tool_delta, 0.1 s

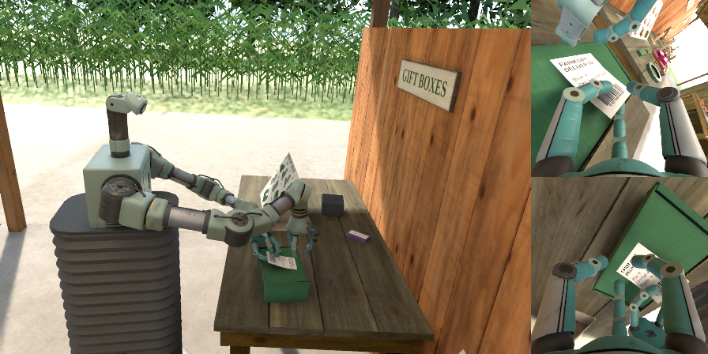R 164 770 1246, 8 100 1, -99 8 -11, 41, tips 0 -28 147, 25 14 147, -25 14 147. L 60 785 1244, 41 31 -86, -10 -92 -38, 25, tips 0 20 147, 18 -10 146, -18 -11 147. Base. Camera 904, 2 36 93, 100 -5 0

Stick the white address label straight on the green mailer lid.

R500500500500500500499t500500500i500500500m500500500 L504500505500501500499t500500500i500500500m500500500 B500500500
